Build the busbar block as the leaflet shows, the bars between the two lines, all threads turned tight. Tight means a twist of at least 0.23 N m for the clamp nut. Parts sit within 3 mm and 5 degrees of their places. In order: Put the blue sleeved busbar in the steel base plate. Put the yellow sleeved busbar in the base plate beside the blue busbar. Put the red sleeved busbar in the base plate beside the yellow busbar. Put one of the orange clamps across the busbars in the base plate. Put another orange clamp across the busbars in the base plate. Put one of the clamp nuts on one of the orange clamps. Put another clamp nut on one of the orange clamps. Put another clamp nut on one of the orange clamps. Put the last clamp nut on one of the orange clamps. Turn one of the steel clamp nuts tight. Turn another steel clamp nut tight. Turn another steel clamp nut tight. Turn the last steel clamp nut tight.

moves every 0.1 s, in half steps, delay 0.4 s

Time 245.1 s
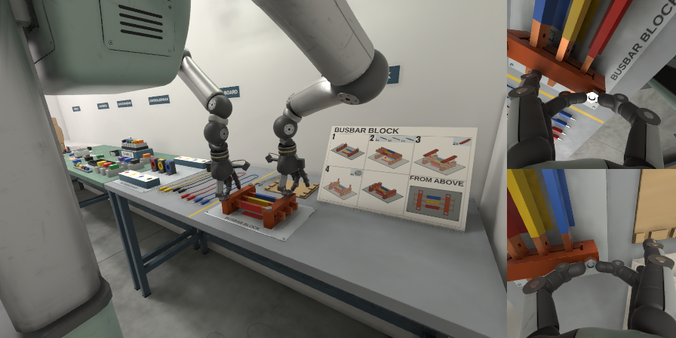C517 R524581430506599509556489582013t500482629i523582644m500513630r477581644e548491358 L468580431502599512487512402014t500518629i523420645m500486631r477413641e431461466

R498498500502390500500m500506500r500513492 L498498499502390500500t500502500i500486490m500496500
R500498500502390500500m500501500r500513491 L498498499502388500500i500487490m500499500r500489491
R498496499500390500500m500498500r500510492 L498498499501390498500m500501500
R498498499500390498500i500504497r500506494e496466534 L498500499500392498500i500494495
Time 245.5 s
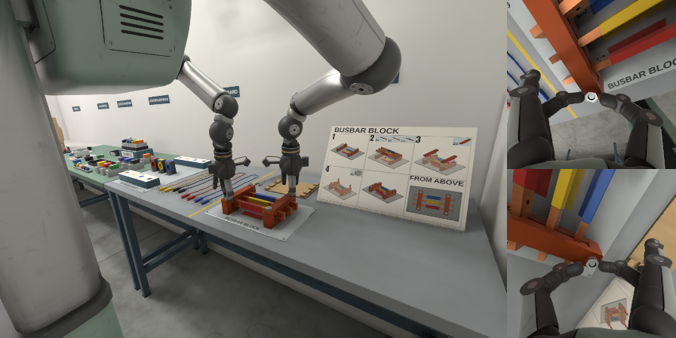C517 R524581430499599510489489599025t500478628i523588641m500520630r477585642e552486358 L468580431493599510553512416025t500523629i523414642m500480631r477409639e430467465

R498498499500390498500i500504497 L498500499500392500500i500497497r500493494
R498496499500390500500i500504497r500504496 L500500498500392500500r500496496
R498498499500392500500i500504496r500504496 L500498498500390500500i500499499r500496497
R498498499500392500500i500504496r500506494 L498498499500390500500
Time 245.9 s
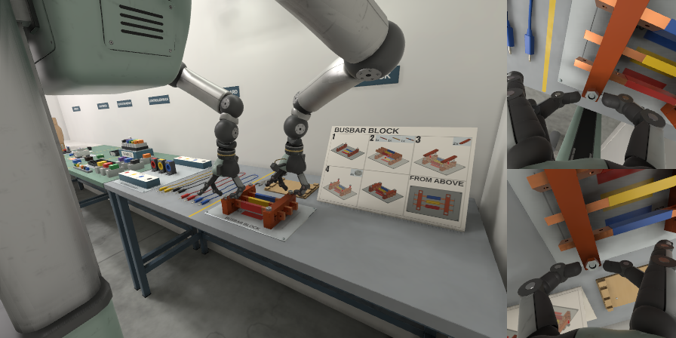C517 R524581430491599506420489559028t500477628i523595635m500523630r477599632e553479363 L468580430488599502598512483028t500524628i523400631m500478631r477403634e424473466

R498498499500390500500i500504496 L498500499502392500500r500499499e460516506
R498498499500390498500 L500500498502392500500
R498498499500392498500r500504496 L500498498500392498500
R500498498500392500500 L500498498500390498500
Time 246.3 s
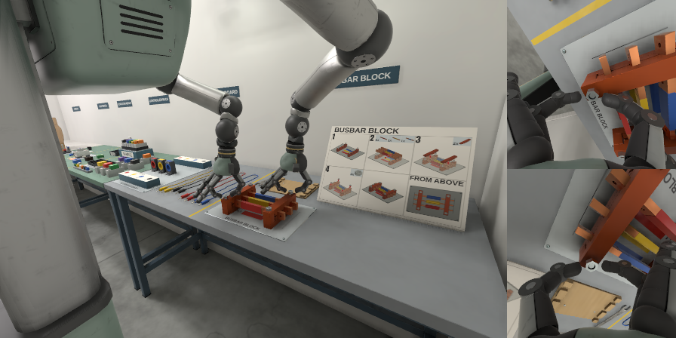C517 R524581430489599498402489481027t500477629i523599632m500522630r477598633e550473371 L468580430490599492579513561028t500524629i523398629m500478631r477398630e416479467

R500498498500392500500 L500498498500392500500
R500498498500392498500 L500498498500392500500
R500498498500392498500 L500500498500392498500
R500498498500392500500r500504496 L500498498501392498500
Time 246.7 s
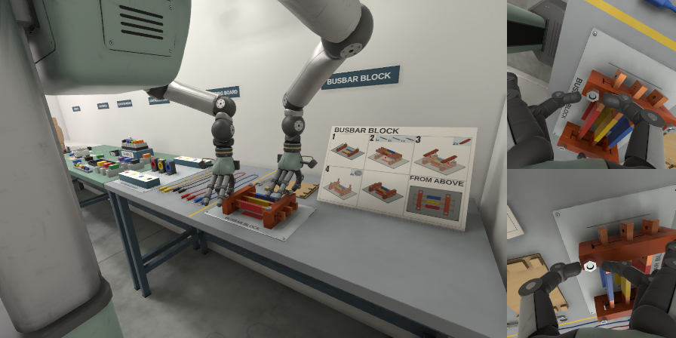C517 R524581430494599490448488415027t500477629i523603629m500522630r477599632e545467379 L468580430499599487508513599028t500524629i523398629m500478631r477398629e405483467

R500498498500390500500 L501498498502390500500e479518491
R500500498500392498500e492488508 L501498498500392500500
R500500498500394498500e503504497 L501500498500394498500
R499500496500406500500r500504496e513514487 L500500498500406498500
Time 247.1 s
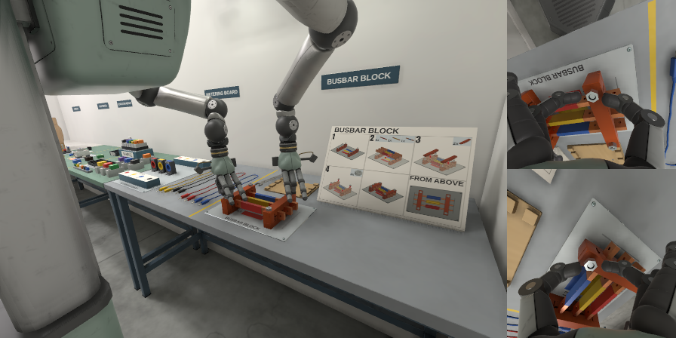C517 R524581430504599488527488404027t500477629i523603629m500522630r477598633e540461385 L468580430509599490433513573028t500524629i523398629m500478631r477398629e397489465

R501498498500424500500e520522479 L500500498500424500500
R501500496500456500500 L501500496502456500500
R499500496500484500500 L500498498502484500500
Rr500504496 L500496498
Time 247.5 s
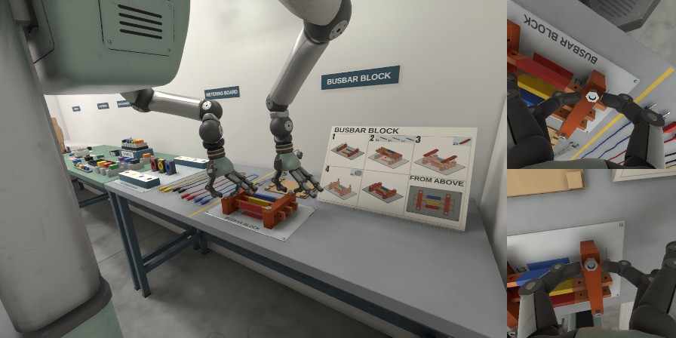C517 R524581430511599494588487454027t500477629i523603629m500522630r477598633e541459384 L468581431513599499401513503028t500524629i523398629m500478631r477398629e395493462

hold
hold
hold
Rr500504496
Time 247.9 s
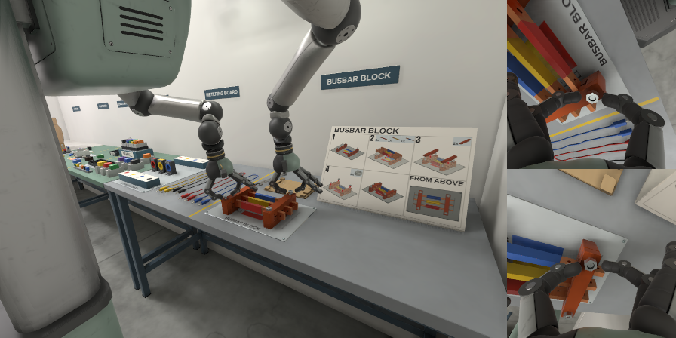C517 R524581430512599497597488480027t500477629i523603629m500522630r477598633e543461383 L468580431513599503404513475028t500524629i523398629m500478631r477398629e395495462

hold
Rt500501500m500499500r500505496 Lt500498500m500502500
Rt500505500m500495500 Lt500495500m500505500
R500498498500502500500 L500498500500502500500
Rm500495500r500503497 Lm500505500
R500500498500502500500t500503500m500495500 L500498498500502500500t500497500m500505500
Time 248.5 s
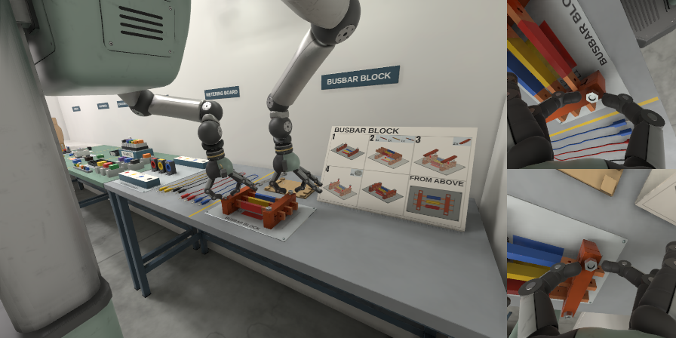C517 R524581430512599497597488480027t500477629i523603629m500522630r477597634e543461383 L468580431513599503404513475028t500524629i523398629m500478631r477398629e395495462

Rt500503500m500495500 L500500498500502500500t500497500m500505500
R499498496500506500500m500495500 L500500498500506500500t500497500m500505500
R499498496500512500500t500503500m500500501 L500498498500512500500t500501500m500505500
R500498498502522500500t500501499i500499501m500497498 L500498498500522500500t500499499m500503498
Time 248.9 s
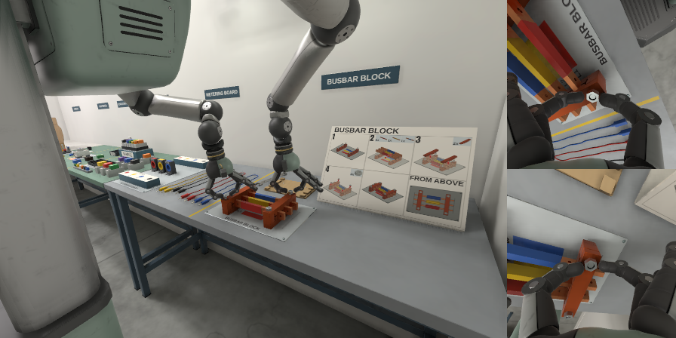C517 R524581430512599497597488479018t500481629i523603629m500517630r477601631e542461383 L468580431513599503404513476018t500519629i523398629m500483631r477398629e395494462

R500498498502542500500t500504497i500496503m500491495r500501499 L500500498500542500500t500495497i500503503m500508495r500504504
R499500496500562500500t500508495i500494505m500485491r500497502 L497500497500562502500t500491495i500505505m500513491r500506505
R499500496500584502500i500494505m500485491r500494504 L497498497500584502500t500491495i500506505m500514491r500506505
R499500496500600502500t500510495i500494505m500485492r500494505 L498500499500602500500t500490495i500506505m500516491r500506505e512472516
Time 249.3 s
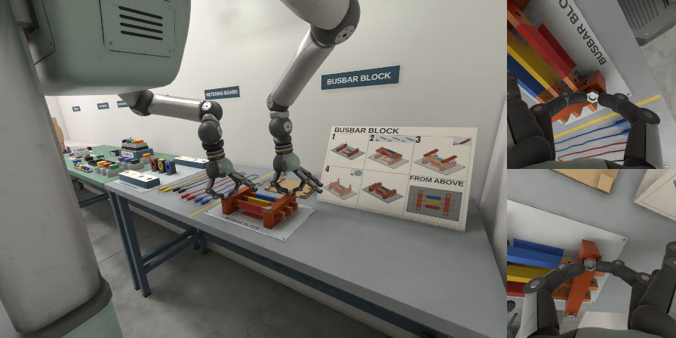C517 R524581430512599496594487469014t500483629i523603629m500514631r477599632e543462382 L468580431513599502402513486013t500519629i523398629m500487631r477398629e395494462

R499500496500606500500i500494505r500496503 L498500499500610500500i500506505r500506505
R499500496500608500500t500510494i500493505m500485492 L498500499500612500500i500507505r500507505
R499500496500608500500i500493504r500499501 L500500498499610502500
R499500496500608500500i500493504 L500500498500610502500i500506504r500504503
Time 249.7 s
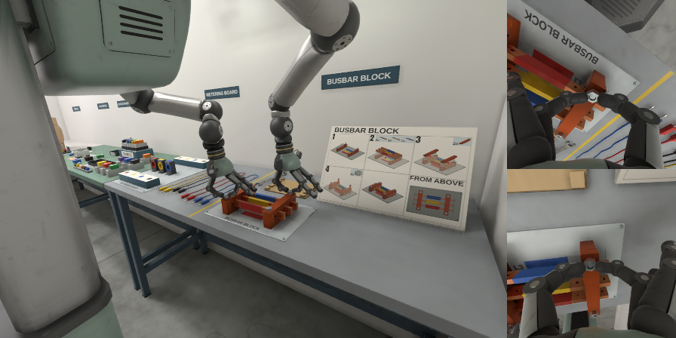C517 R524581430508599491568488428012t500483629i523597633m500513630r477592638e542467381 L468581430512599496407513534012t500517628i523402634m500488630r477403634e396490465

R501500496500606502500i500493504 L500500498500608500500i500506504r500505503e545474506
R501500496500606502500i500493504r500499500 L500500498500608500500
R501500496500608500500 L500500498500610500500i500504502r500502501
R501500498500608500500i500493503 L500500498500610500500r500502501
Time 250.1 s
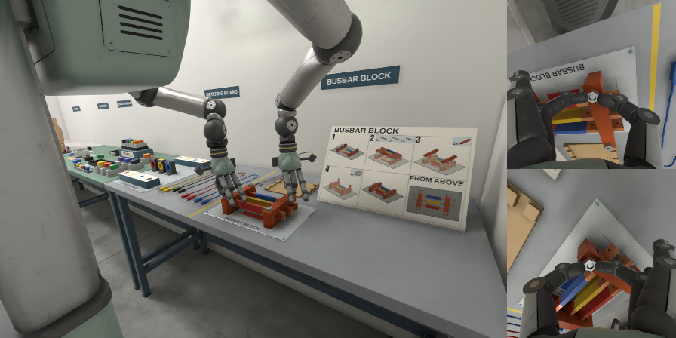C517 R524581430500599488494488401012t500483629i523589639m500512630r477590639e543474377 L468580430504599488464513592011t500517629i523410639m500488630r477410639e403485467

R501502498500608500500 L500500500500612502500r500503501
R501502498500608500500 L500500500500612502500i500503501
R501502496500608500500 L500500498500610500500i500504502r500503502e550472494
R503502495500610500500 L500500498500610500500i500504502r500504502
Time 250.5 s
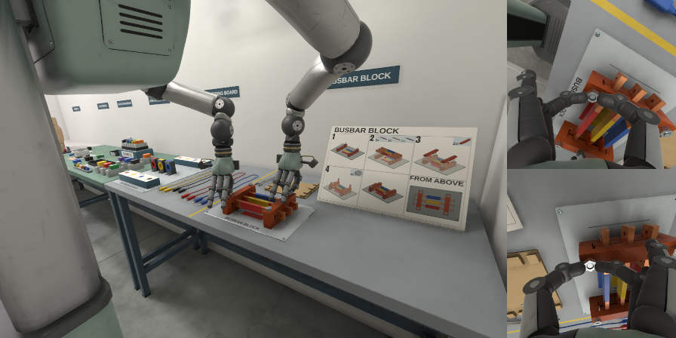C517 R523581430491599492424488436011t500483629i523582643m500512630r477585642e546480370 L468581430495599488542513590011t500517629i523415642m500488630r477414641e412480467

R503502495500608500500 L500500498500610500500i500504502
R503502495502606500500 L500500498500608500500r500501500
R503502495502608500500 L500500498500608502500r500501500
R503502495500608500500 L500500498500610502500i500502500r500502500
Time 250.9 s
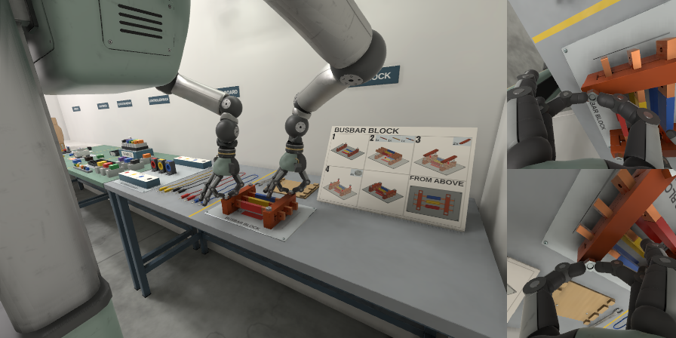C517 R523581431488599501401488512011t500483629i523578644m500512630r477584643e549486362 L467581431488599496595513528011t500517629i523418643m500488630r477417643e423474466

R503502495500608500500 L500500498500610500500
R503502495500608500500 L500500498498610500500
R503502495500610500500 L500500498500610502500e515468503
R503502495500606500500e483518506 L500500498500608500500
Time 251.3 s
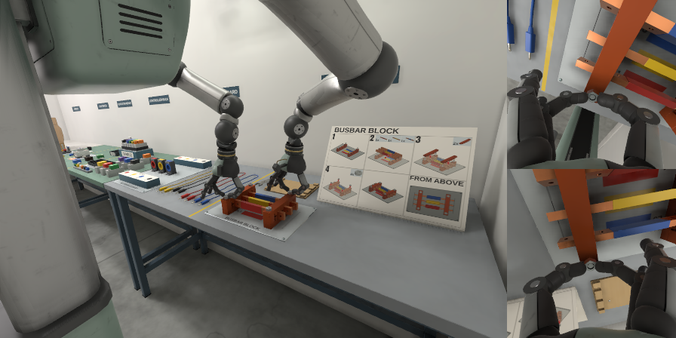C517 R523581431493599510441488580011t500484628i523578644m500513630r477584643e548493355 L467581431488599507585513449011t500517629i523421645m500488630r477420644e429469465

R503502495500594500500e496494517 L500500498500596500500
R503502495500576500500e501482522 L500500498500578500500
R503502495500544500500 L500500498500544502500
L500500498500516502500
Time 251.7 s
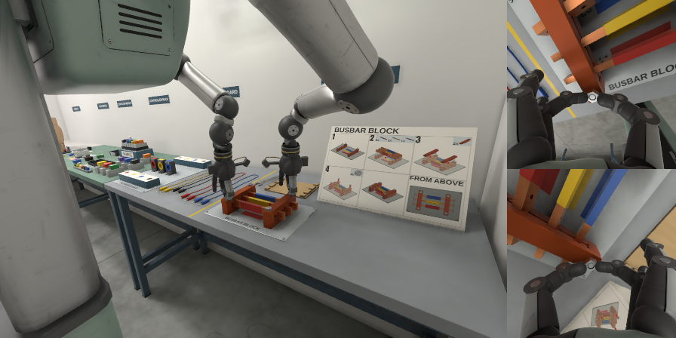C517 R524581431503599512527488595011t500484628i523578644m500513630r477584643e545498354 L468581431499599513510513401011t500517629i523423645m500488630r477422645e432462465

R502502493500502498500 L500500498500502500500
hold
hold
R500498498500500500500
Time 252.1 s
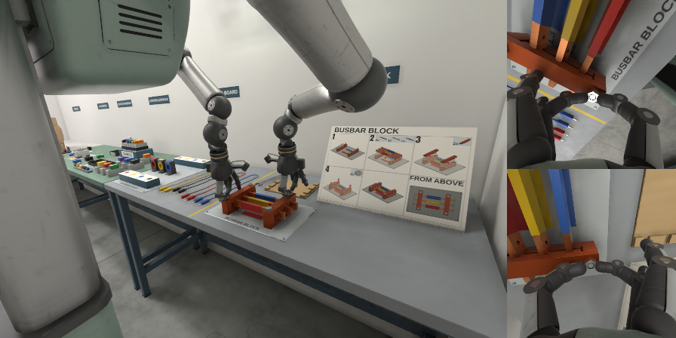C517 R524581431507599510560488579011t500484628i523578644m500513630r477584643e545496356 L468581431503599513473513405011t500517629i523423645m500488630r477422645e433459466

hold
hold
hold
R500498498500500500500
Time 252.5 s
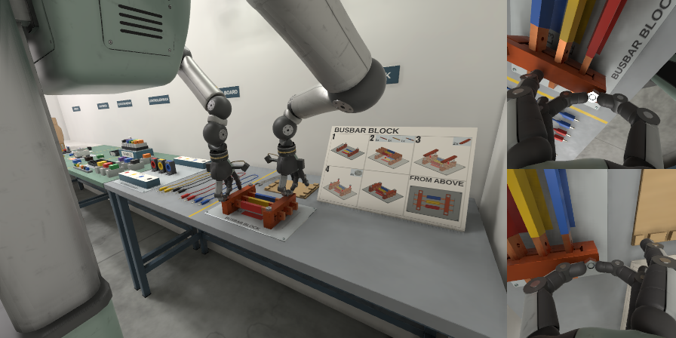C517 R524581431508599510560488579011t500484628i523578644m500513630r477584643e545497357 L468581431503599513473513405011t500517629i523423645m500488630r477422645e432459466

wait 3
Rr500505497 Lm500515492
R501500496500496500500t500504498m500492497r500502499 Lt500495498m500508497
R501502496500494498500t500499500m500499500r500500501e507490502 L500500498500496500500t500501500m500501500
R503502495500488498500m500501500e514482505 L500500498500488500500m500499500
R501502496500476500500t500499500r500499501 L500500498500476500500t500501500
R501500496500450500500t500499500m500501500r500498502 L500500498500452500500t500501500m500498500
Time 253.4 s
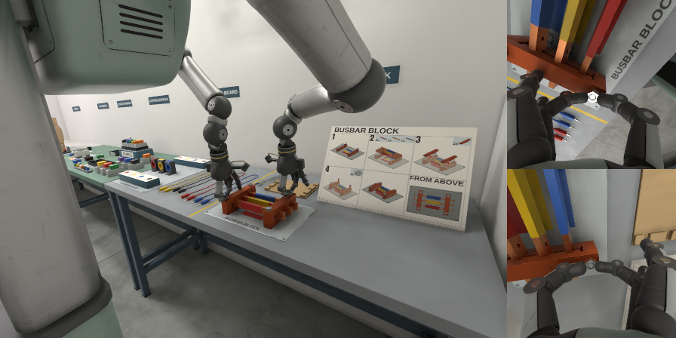C517 R524581431507599510561488579011t500484628i523578644m500513630r477585643e545496357 L468581431503599513473513405011t500517629i523423645m500488630r477422645e432459466

R498498499500426500500t500498500i500503499m500502500r500500501 L500498498500428500500t500502500i500497499m500497500r500497499
R498498499500408500500t500494500i500507497m500506500r500505497e520472497 L498498499500408500500t500506500i500494497m500493500r500494497
R496498499500398500500t500493500i500515492m500509500r500512492 L498498499502398500500t500508500i500488494m500491500r500488493
R496498499500390500500t500495500i500516490m500508500r500511493 L498498499502390500500t500506500i500486492m500493500r500486492
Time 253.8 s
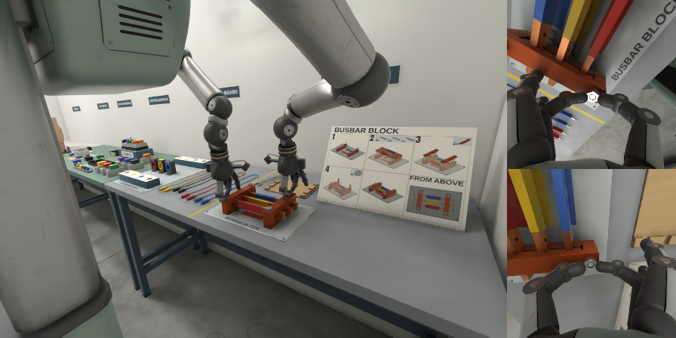C517 R524582430506599510548488587014t500483628i523578644m500514630r477584643e547493356 L468581431502599513487513402013t500518629i523423645m500487630r477422645e432461466

R498498500500392500500i500515490m500504500r500512491 L498500499502390500500t500502500i500483490m500497500r500483490
R500496500502392500500i500510492m500500501r500506495 L498500499502392500500t500499500i500486491r500487492
R498498500502390500500t500500501i500507495m500498500r500504496e503466530 L500500498501392498500i500491493r500491493
R498498499500390500500i500505496r500504497 L498498499500392498500i500495496
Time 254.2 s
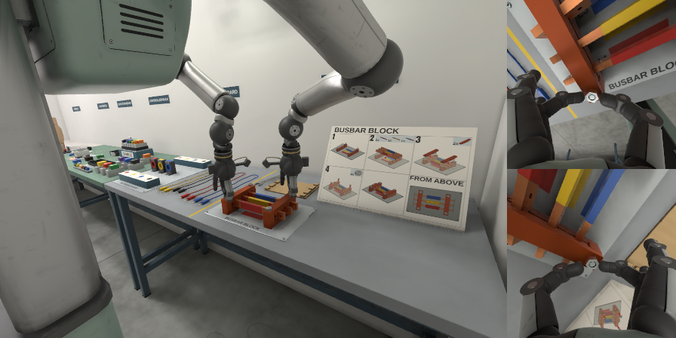C517 R524582430498599512479488597025t500478628i523588640m500521630r477590640e551488357 L468580431492599511554513417026t500523629i523415641m500480630r477415641e430467465

R498496499500392500500r500505496 L498498499500392500500e483504506
R498498499500390500500r500505496 L498500499500390500500r500496496
R498498499500392498500i500501499r500504497 L500500498500394500500r500497498e467512508
R498498499500392498500r500504496 L498500499500392500500
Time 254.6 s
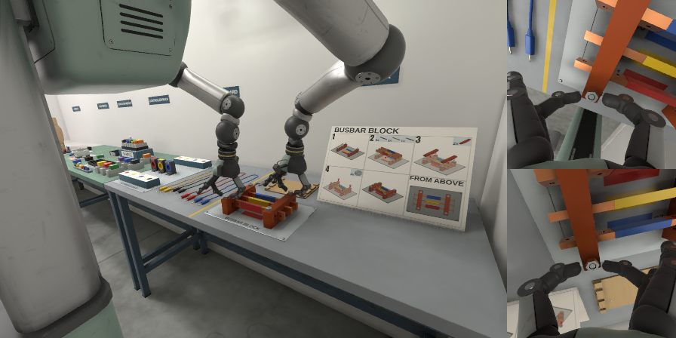C517 R524582430489599507415487551028t500476628i523601631m500522631r477595636e552481362 L468581431487599502598513483028t500524629i523400631m500478630r477400631e425473466

R498498499500392498500i500503497 L500498498502390500500r500496497
R498498499500390500500r500504496 L497498497502390500500r500498498
R498496499500390500500r500504496 L500498498500392498500
R500498498500390498500r500504496 L500500498500390498500
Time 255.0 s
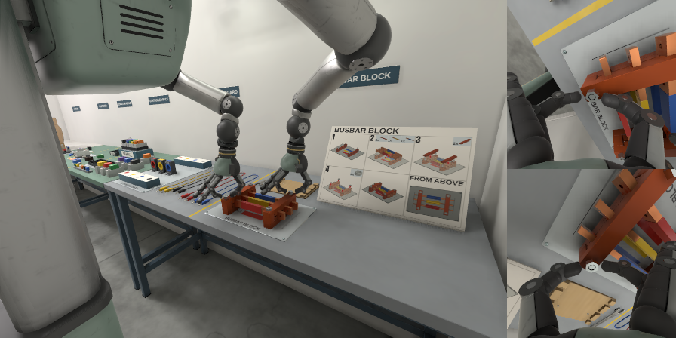C517 R524582430488599495408487463027t500477629i523601631m500522631r477599632e549474371 L468581430490599490572514568027t500523629i523397629m500478630r477399631e418475467

R500498498500390498500 L500500498500390500500r500498498e454520499
R498498499500390500500 L500498498500390500500
R500498498500392500500 L500498498502392500500
R499500496500390498500 L500500498502390500500
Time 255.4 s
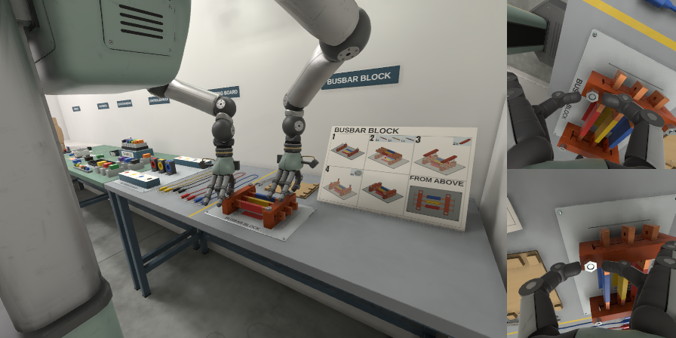C517 R524582430494599488456487411027t500477629i523601631m500522631r477599632e543468379 L468581430499599486510514599027t500523629i523397629m500478630r477399631e406481468

R499498496500390498500r500504496 L500498498500390498500
R500498498500392500500e496482509 L500498498500392498500e481520490
R500500498500396500500e510504491 L500500498502394500500
R501502496500408500500e520520479 L501500498502406500500
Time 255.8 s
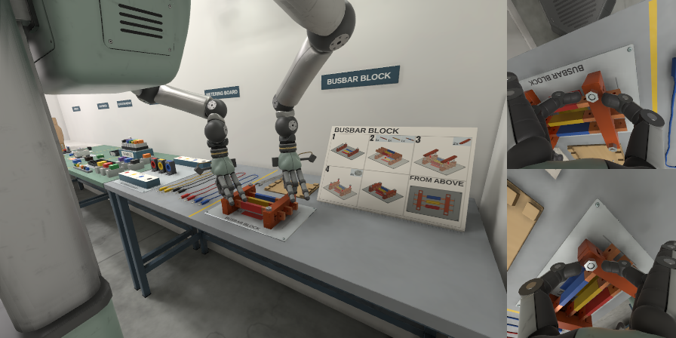C517 R524582430505599488536487407027t500477629i523601631m500522631r477599633e539462385 L468581430509599490433513573027t500523629i523397629m500478630r477399631e398486466

R501500498500422500500r500504496e515514484 L503500495500422498500
R501498498500454498500 L501498496500456500500
R500498498
L498500499500498500500
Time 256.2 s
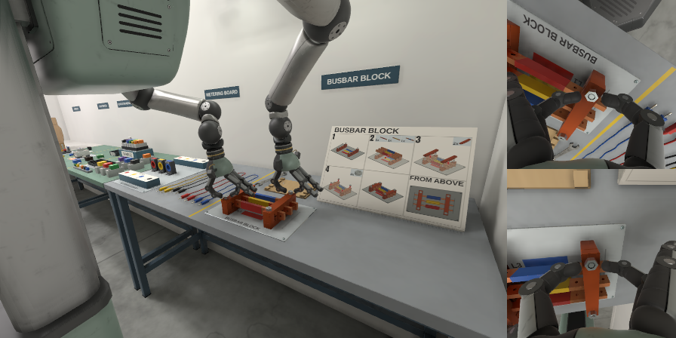C517 R524582430512599494591486461027t500477629i523601631m500522631r477598633e541461384 L468581431514599500401514503027t500523629i523397629m500478630r477399631e395491464

Rr500504496 L498500499
hold
hold
Rr500507494
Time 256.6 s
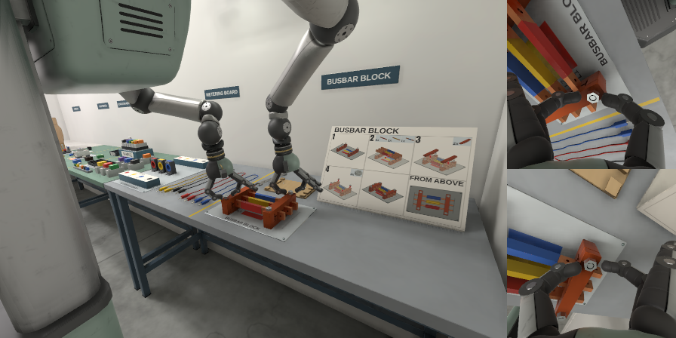C517 R524582430514599498598486489027t500477629i523601631m500522631r477598633e542461383 L468581431513599503404514476027t500523629i523397629m500478630r477399631e396492463

hold
Rt500504500i500502498m500497500r500504496 Lt500497500m500503500r500498498
R498496499502500501500t500505500m500495500 L500496498502500500500t500495500m500505500
L500496498502502500500
Rt500504500m500495500 Lt500496500m500505500
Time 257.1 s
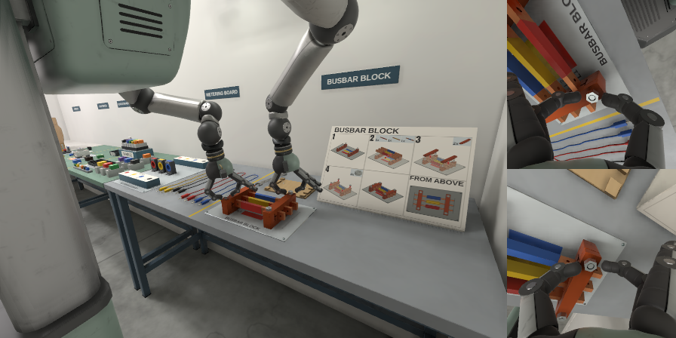C517 R524582430514599498598486488027t500477629i523601631m500522631r477600632e542461383 L468581431513599503404514475027t500523629i523397629m500478630r477399631e395492463

R499498496500502500500t500503500m500495500 L500498498500502500500t500497500m500505500
R500498498500504500500t500503500m500495500 L498498499500504500500t500497500m500505500
R500500498500510500500t500503499m500495500 L498500499500508500500t500497500m500505500
R500500498500516500500t500499499m500499499 L500500498500516500500t500496500m500502500
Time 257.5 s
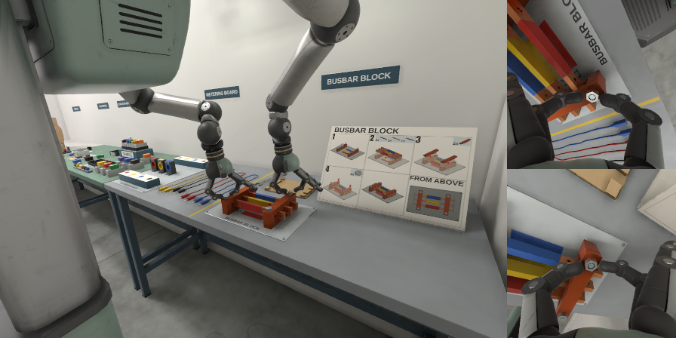C517 R524582430513599499598487488019t500481629i523600632m500517631r477599633e543460383 L468581431514599504404514476019t500520629i523397629m500482630r477400632e395492463

R499500496500532500500t500503498i500501499m500494497r500503497 L500500498500530500500t500500499m500503499
R499500496500552500500t500506496i500498501m500488493r500500499 L500500498500550500500t500498498i500502502m500505497r500499499
R500500498500574502500t500509495i500495504m500485492r500497502 L500500498500572500500t500498498i500503503m500507497r500501500
R500500498500594502500t500508496i500494504m500488493r500496503 L500500498500592502500i500504503r500501501
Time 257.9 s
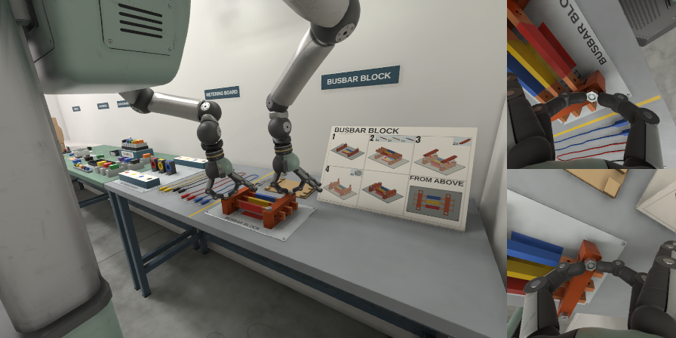C517 R524582430513599498598487482013t500483629i523600632m500514631r477598633e542461383 L468581431514599503403514481013t500517629i523397629m500486631r477400632e395492463

R500500498500608502500t500509495i500496503m500486492r500497502 L500500498500604502500m500506498
R499500496498612500500t500510495i500498502m500485492r500499501 L500500498500608500500i500502502r500499499e526472514
R499500496498612500500r500499500 L498500499500608500500i500504503
R499500496500610500500t500510494i500500499 L498500499500606502500
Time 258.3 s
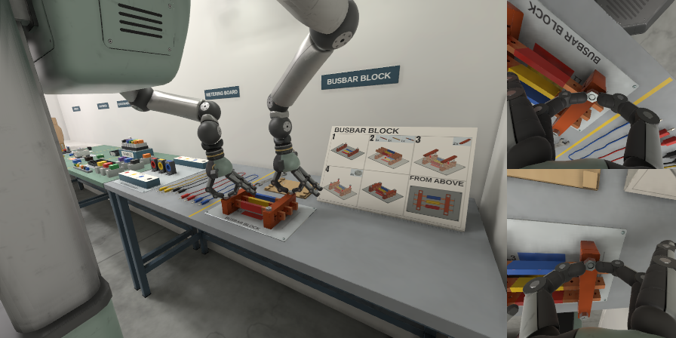C517 R524582430510599493580487441012t500483629i523594636m500513630r477593637e542466382 L468581431514599497404514524012t500517629i523399631m500487630r477402634e395489465

R499500496500610500500 L498500499500608502500i500502502r500501501
R501500496500612502500i500497502r500495503 L500500498500610502500i500502501r500503502
R501500496500610502500i500493504r500493504 L500500498500608502500e556474501
R501500496500612500500 L500500498500608500500i500500499r500501500
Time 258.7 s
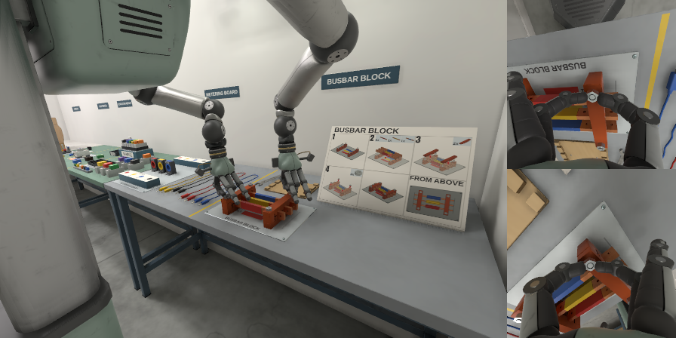C517 R524582430501599487510487401011t500483629i523590639m500512630r477589640e542473379 L468581430507599488451514586012t500517629i523403634m500487630r477403634e401483468

R501502496500612500500i500496502 L500500498500606500500i500501500r500501501
R501502496500614502500i500497502r500497501 L498500499500610502500
R501502496500612502500i500497501r500497501 L500500498500610502500
R501502496498612500500 L500500500500608502500e553472491
